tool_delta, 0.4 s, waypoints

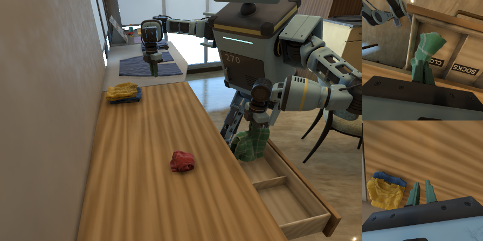R -164 454 1172, 0 100 0, 70 0 -71, 15. L 282 577 775, -2 100 8, 23 8 -97, 3. Base. Camera 1445, -2 55 84, 100 4 0

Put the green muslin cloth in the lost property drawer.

R500500500 L500496564503500500501
